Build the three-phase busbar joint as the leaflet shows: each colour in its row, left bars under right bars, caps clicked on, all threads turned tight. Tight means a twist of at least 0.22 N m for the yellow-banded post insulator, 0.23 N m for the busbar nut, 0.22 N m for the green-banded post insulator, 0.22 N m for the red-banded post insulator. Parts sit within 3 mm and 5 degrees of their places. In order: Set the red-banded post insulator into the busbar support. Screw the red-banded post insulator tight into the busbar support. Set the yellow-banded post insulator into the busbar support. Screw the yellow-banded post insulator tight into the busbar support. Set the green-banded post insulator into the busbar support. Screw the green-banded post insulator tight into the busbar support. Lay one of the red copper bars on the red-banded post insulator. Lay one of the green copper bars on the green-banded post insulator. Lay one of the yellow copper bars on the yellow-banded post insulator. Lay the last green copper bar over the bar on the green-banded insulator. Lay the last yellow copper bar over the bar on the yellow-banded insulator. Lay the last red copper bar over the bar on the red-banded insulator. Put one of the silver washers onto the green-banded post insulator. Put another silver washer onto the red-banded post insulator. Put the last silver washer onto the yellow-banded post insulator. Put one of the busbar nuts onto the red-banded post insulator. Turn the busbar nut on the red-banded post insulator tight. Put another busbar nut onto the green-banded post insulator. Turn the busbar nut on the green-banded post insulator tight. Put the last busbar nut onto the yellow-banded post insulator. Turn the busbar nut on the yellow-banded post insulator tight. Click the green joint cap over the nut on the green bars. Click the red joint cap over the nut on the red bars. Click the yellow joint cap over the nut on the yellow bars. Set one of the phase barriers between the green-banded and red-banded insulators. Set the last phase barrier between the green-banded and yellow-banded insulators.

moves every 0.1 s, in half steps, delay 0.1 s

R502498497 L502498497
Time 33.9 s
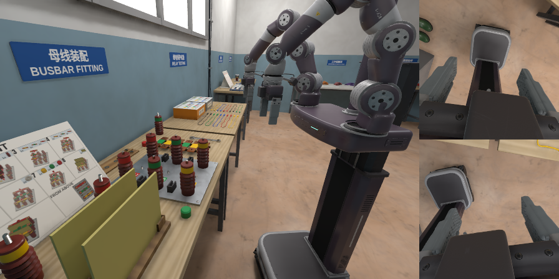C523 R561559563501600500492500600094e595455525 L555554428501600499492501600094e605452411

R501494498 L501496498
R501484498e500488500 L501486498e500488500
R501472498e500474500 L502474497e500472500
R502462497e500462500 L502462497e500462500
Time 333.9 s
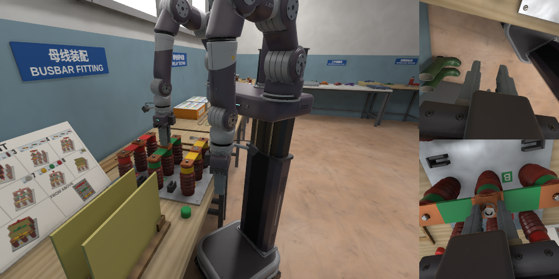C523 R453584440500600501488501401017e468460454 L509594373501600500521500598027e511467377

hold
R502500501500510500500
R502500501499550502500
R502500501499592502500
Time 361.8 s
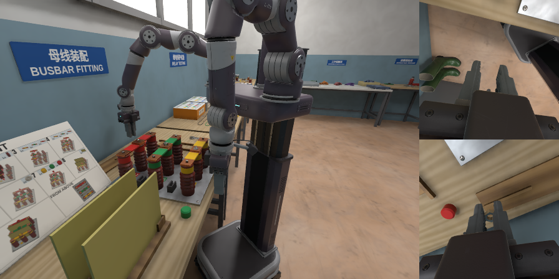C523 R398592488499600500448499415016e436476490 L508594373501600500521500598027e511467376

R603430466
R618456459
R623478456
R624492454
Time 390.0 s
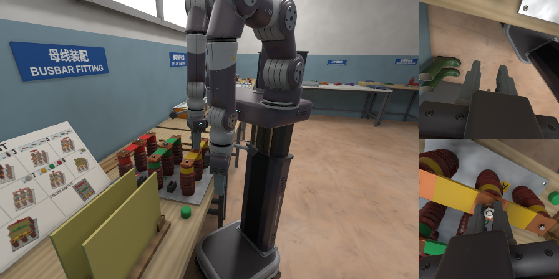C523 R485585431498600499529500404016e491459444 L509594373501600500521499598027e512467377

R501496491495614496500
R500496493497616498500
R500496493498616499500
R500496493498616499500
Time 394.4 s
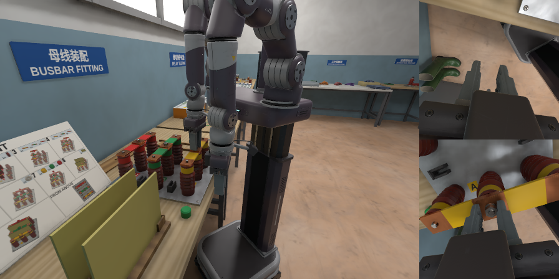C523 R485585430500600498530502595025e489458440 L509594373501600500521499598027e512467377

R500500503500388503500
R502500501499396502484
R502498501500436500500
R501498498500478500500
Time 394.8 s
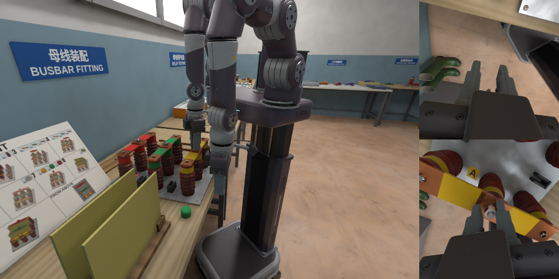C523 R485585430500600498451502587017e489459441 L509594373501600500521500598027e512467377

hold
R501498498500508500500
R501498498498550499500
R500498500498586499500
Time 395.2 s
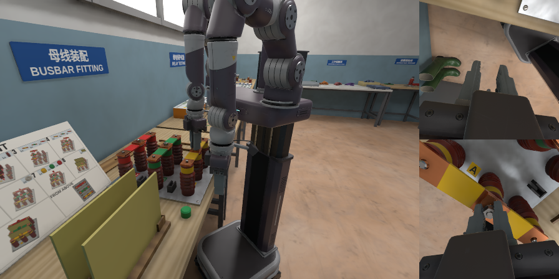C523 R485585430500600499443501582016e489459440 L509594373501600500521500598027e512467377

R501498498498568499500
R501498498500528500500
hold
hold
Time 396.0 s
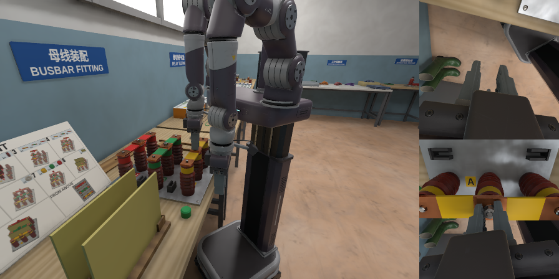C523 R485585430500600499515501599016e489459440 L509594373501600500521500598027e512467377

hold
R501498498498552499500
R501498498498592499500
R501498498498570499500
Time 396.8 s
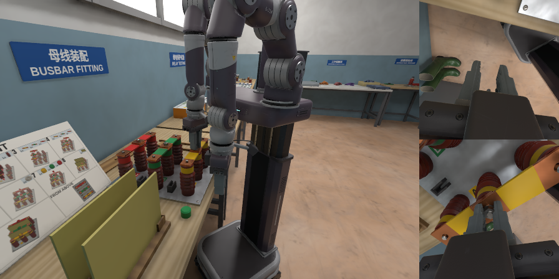C523 R485585431500600499564501577016e489459440 L509594373501600500521500598027e512467377

R501498498498568499500
R501498498497526500500
hold
hold
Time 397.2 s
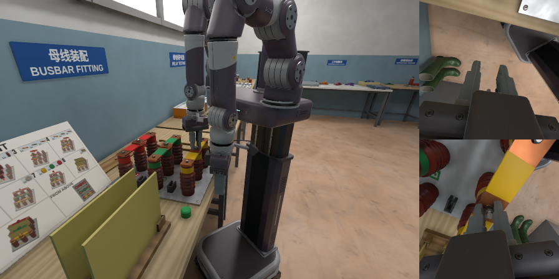C523 R485585431500600499591500542016e489459440 L509594373501600500521500598027e512467377

hold
R501496498498550499500
R501496498498592499500
R501496498498570499500
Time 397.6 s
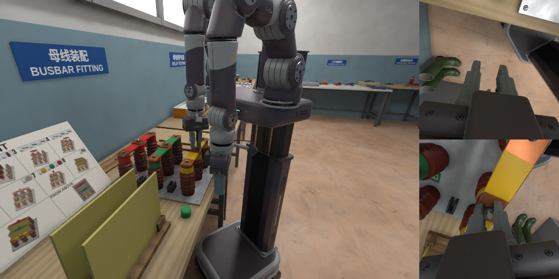C523 R485585431500600499596500529016e489459440 L509594373501600500521500598027e512467377

hold
R500496497
hold
hold
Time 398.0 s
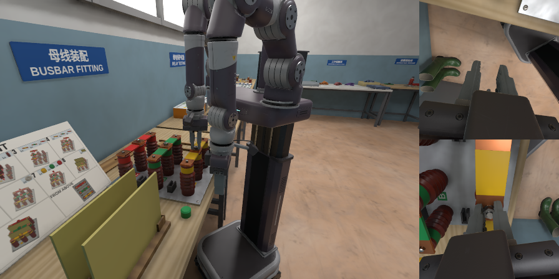C523 R485585430500600499600500499016e489459440 L509594373501600500521500598027e512467377

R500496497497502500510
R500496497497502500509
hold
R500500503500500500500
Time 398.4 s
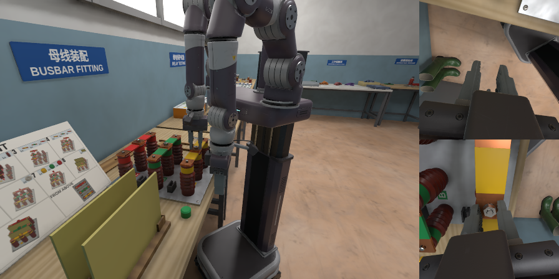C523 R485585430500600498600500498025e489458440 L509594373501600500521500598027e512467377

R500500503500492500500
R502498501500450500500
R502498501500408500500
R500500503500388500500
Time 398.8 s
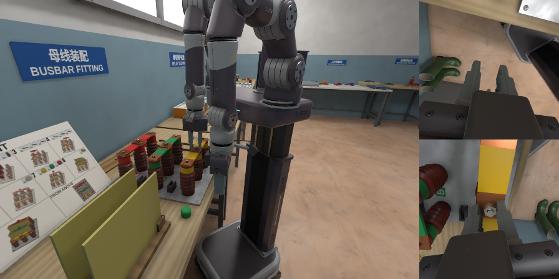C523 R485585430500600498599500513025e489458440 L509594373501600500521500598027e512467377

R500498503499384502500
R500498503499384502500
R500500503500384503500
R502500501502386501500
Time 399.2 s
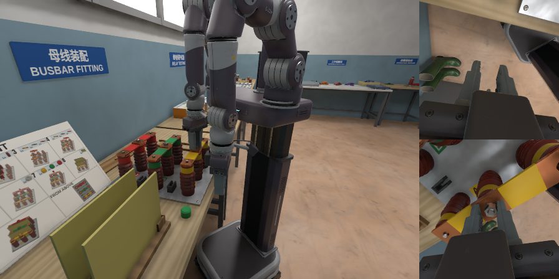C523 R485585430500600498554502584025e489458441 L509594373501600500521499598027e512467377

R502498501502384501500
R500498500499384502500
R502500501499386502500
R500500503502386501500
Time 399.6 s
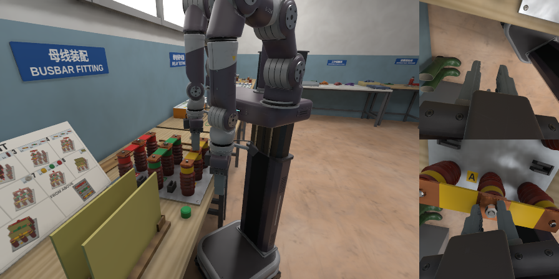C523 R485585430500600498471502596025e489458441 L509594373501600500521499598027e512467377

R502498501502384501500
R502498501499384502500
R502500501499384502500
R502500504500384503500
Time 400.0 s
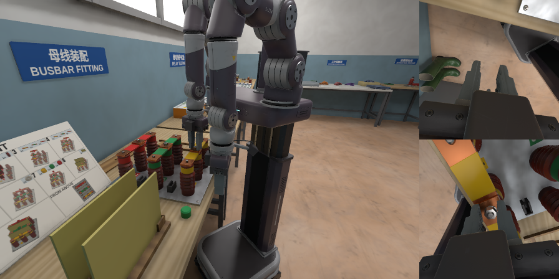C523 R485585430500600498408501539025e489459441 L509594373501600500521499598027e512467377

R503500502500386503500
R502498501499384502500
R502498501499384502500
R502500504499386502500
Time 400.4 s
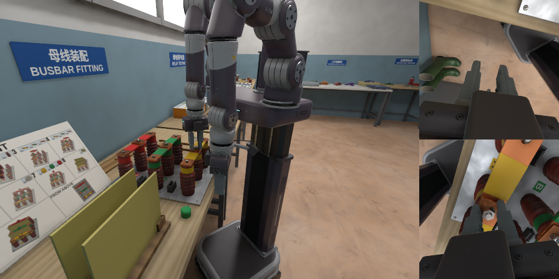C523 R485585430500600499407499464025e490459442 L509594373501600500521500598027e512467377

R500500503499386502500
R499498502500386500500
R499498502502384501500
R500498500499384502500
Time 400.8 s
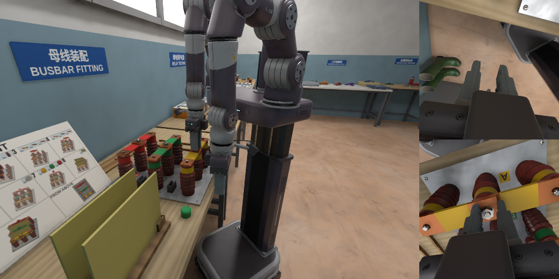C523 R485585430500600498477498403025e489459440 L509594373501600500521500598027e512467377

R501498498498394503484
R501498498499434502500e504502508
R501496491497476500500e520510554
Re520510554
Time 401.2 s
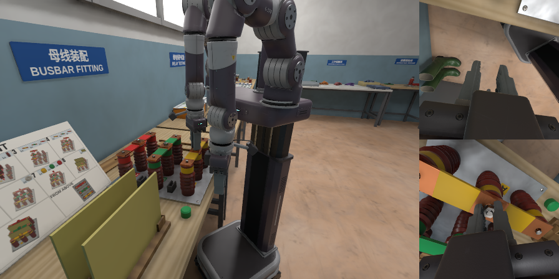C523 R485585431500600499547499412016e489459440 L508594373501600500521500598027e512467377

R500496493497510500500e520508554
R500496493497550500500e520508551 Le502500501
R502496494498586496500
R501496491499568494500
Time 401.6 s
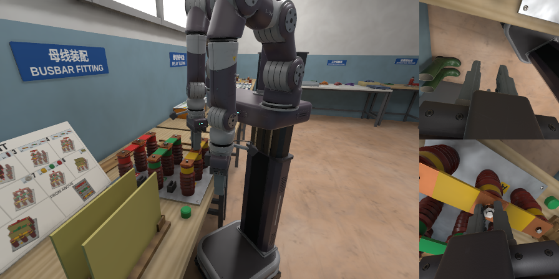C523 R485585431498600498543499410016e491459444 L508594373501600500521500598027e512467377

R501496491498528496500e507504527
Re511506540
Re512508541
Re492496487
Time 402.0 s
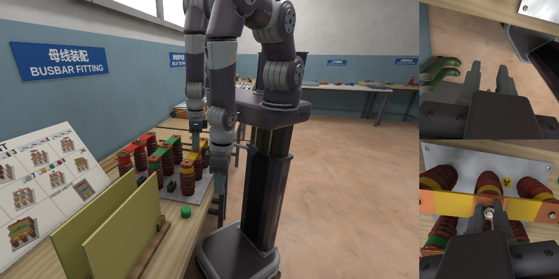C523 R485585431499600500508500400016e489459441 L508594373501600500521500598027e512467377

Le502500501
R501496491497512500500
R500496493497552500500
R500496493496588499500
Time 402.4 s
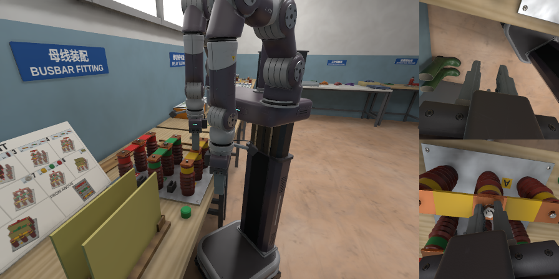C523 R485585431500600500506500400016e489459439 L509594373501600500521499598027e512467377

R500496493497568500500
R500496493497528500500
hold
hold
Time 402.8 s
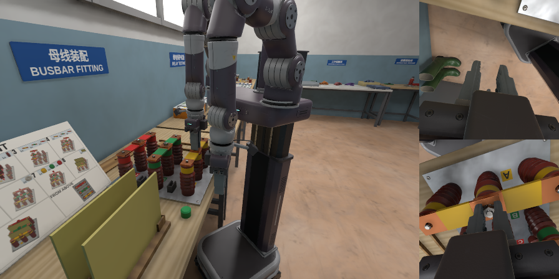C523 R485585431500600500465500406016e489459439 L509594373501600500521500598027e512467377

R500496493497552500500e496496492
R500496493496592499500
R500496493496570499500
hold
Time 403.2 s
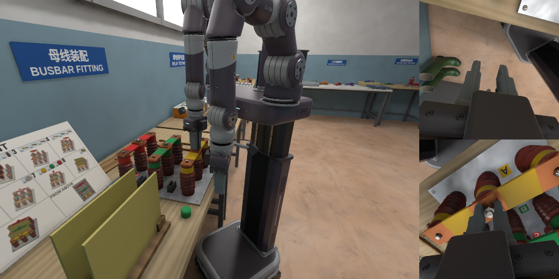C523 R485585431500600499436499423016e488459438 L508594373501600500521500598027e511466377

R500496493497508500500
hold
hold
R500496493498554499500
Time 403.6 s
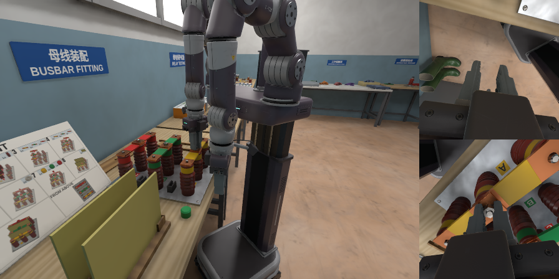C523 R485585431500600499429499430016e488459438 L509594373501600500521500598027e512467377

R500496493497594498500
R500496493496572499500
R500496493497530500500
Re495496494
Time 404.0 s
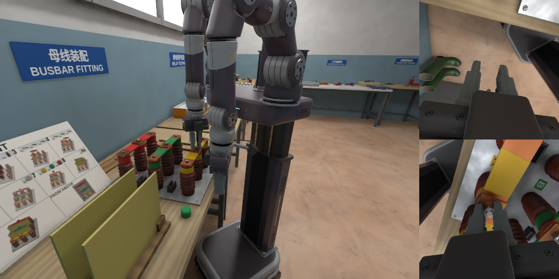C523 R485585431500600499406500466016e488459438 L508594373501600500521500598027e512467377

R500496493497506500500
hold
hold
R500496493497554500500
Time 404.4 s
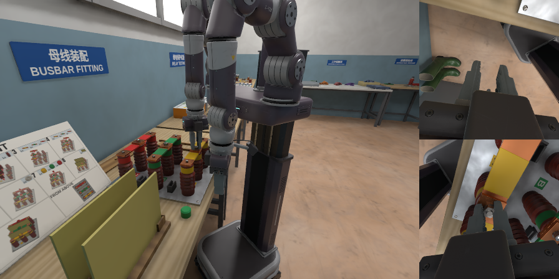C523 R485585431500600499406500467016e488458438 L508594373501600500521500598027e512467377

R500496493497594498500
R500496493497574498500
R500496493497532500500
R500496493497512500500
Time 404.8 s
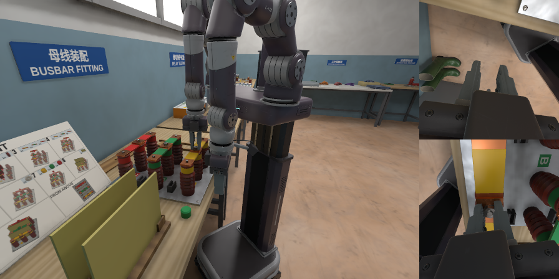C523 R485585431500600499400500508017e488459438 L508594373501600500521500598027e512467377

hold
hold
R500496493497506500510
R500496493497506500508
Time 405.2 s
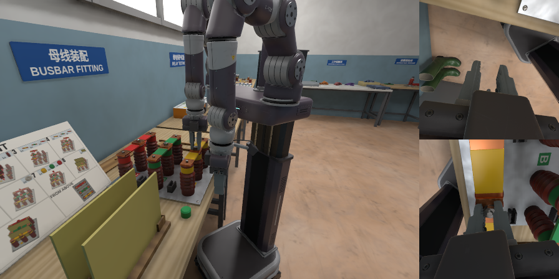C523 R485585431500600499400500509017e488459438 L508594373501600500521500598027e512467377

hold
hold
hold
hold
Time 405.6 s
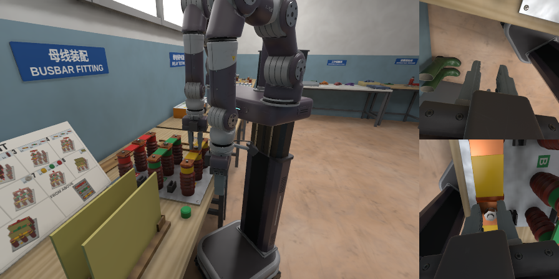C523 R485585429500600499401500511025e488458438 L509594373501600500521499598027e512467377

hold
hold
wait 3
R501500506
hold
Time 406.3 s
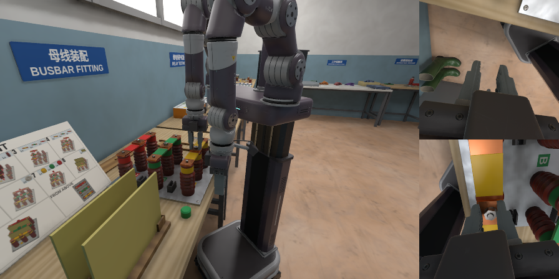C523 R485585430500600498401500512025e488458438 L509594373501600500521500598027e512467377

R501498506
hold
hold
R500482503 L484508506
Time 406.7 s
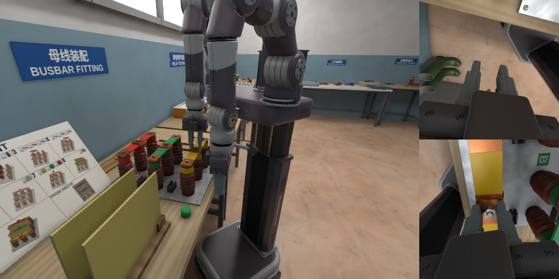C523 R485585430500600498401500512025e488458438 L509594373501600500521500598027e512467377

R496466505 L464522509500500500513
R476462520502506501500 L438538514500502500500
R453464535500514500500 L418548518499504502514
R435468549500530500500e478482526 L418548518499504502500e431550517
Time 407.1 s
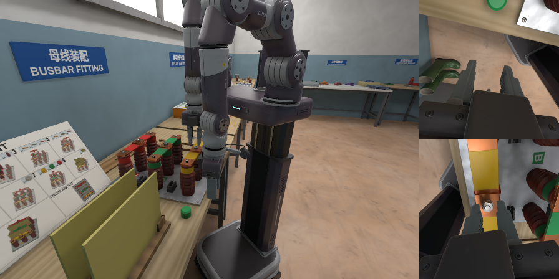C523 R483579432499600499401499514025e487453442 L501599374501600501522499598040e505472379

R427470556500546500500e453474565 L423542514e432544512
R427470561498552499500e458478576 L436534510499502502500e445536512
R434472564498554499500 L457522508
R442474564498556499500 L470512508
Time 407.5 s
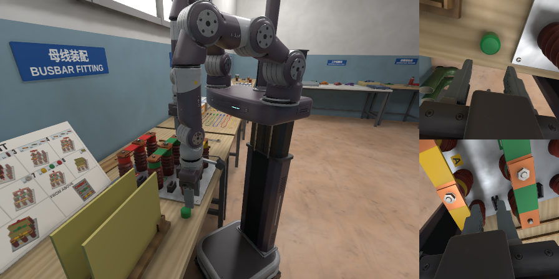C523 R470574441499600499407499537025e478448455 L487608377501600500524499597050e492482382

R445476573500560500500 L478510506499502502500
R441472593501570498500 L489506502
R441468613501580498500 L496500499
R450468627501586498500
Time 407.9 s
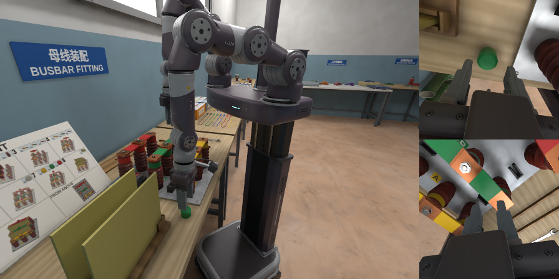C523 R457568456499600498431501573025e471443470 L481612378500600500525500597050e489485383

R465468630500582500500
R480468626500570500500e521482587
R490470613503552500500e529486570
R495478585503530500500
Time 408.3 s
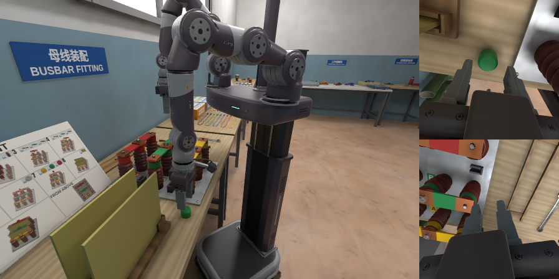C523 R447560485499600496490504599025e472438491 L480612378500600500525500597050e489485383

R499486553503512500500
R500494524
R501498508
hold
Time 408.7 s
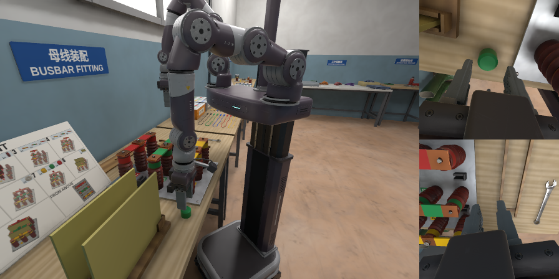C523 R446557498499600497504503600025e475436498 L480612378500600500525500597050e489485383

hold
hold
hold
R502498497
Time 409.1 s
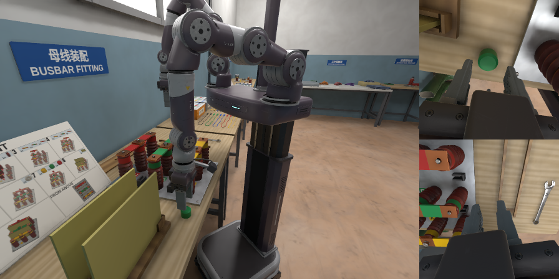C523 R446557498499600498504502600025e475436498 L480612378500600500525500597050e489485383

hold
hold
hold
L503514500500500500500
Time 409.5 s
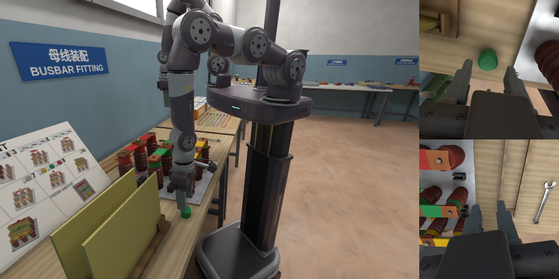C523 R446557498499600498503502600025e475436498 L480612378500600500525500597050e489485383

Re498500499 L504530498e502532497
Re498500499 L504538498e506540499
Re498500499 L504536498e506538499
Re497500498 L503532500e504534501
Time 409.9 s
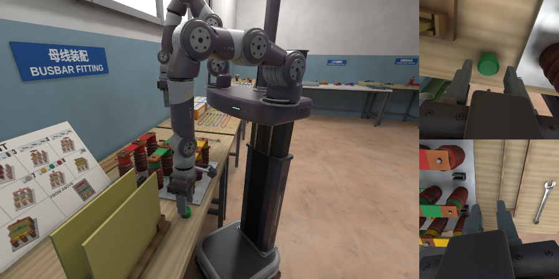C523 R446557498499600498504502600025e475436498 L481617378500600500525500597050e489490383

L503526500
L503514500
hold
L502498501
